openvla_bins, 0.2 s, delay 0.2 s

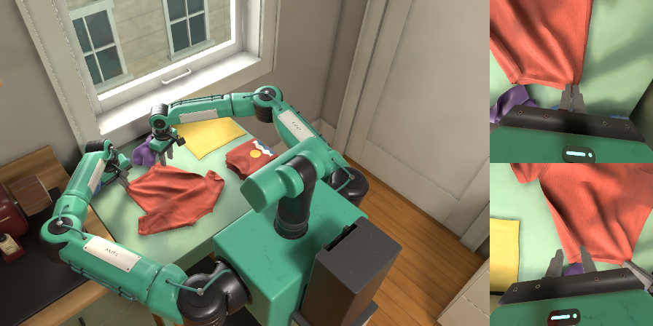R -298 -13 1471, -4 70 71, -45 62 -64, 33. L -446 77 1439, 16 56 81, -75 60 -27, 4. Base. Camera 1912, 1 -67 -74

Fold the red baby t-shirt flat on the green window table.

123 132 128 131 127 122 78 128 128 128 128 128 128 13 128 128 128
